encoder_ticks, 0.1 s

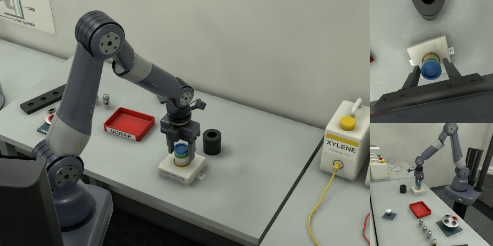R joints 47 33 103 0 44 -24, 322 -282 922, 0 0 -100, -39 -92 0, 60. Torso joints 529. Base. Camera -1058 -537 2150, 77 13 -62, 15 -99 -3
2583,2418,3221,2045,2550,1774,60,529,0,0,2048

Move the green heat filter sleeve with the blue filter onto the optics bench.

2584,2429,3225,2046,2533,1772,60,529,0,0,2048
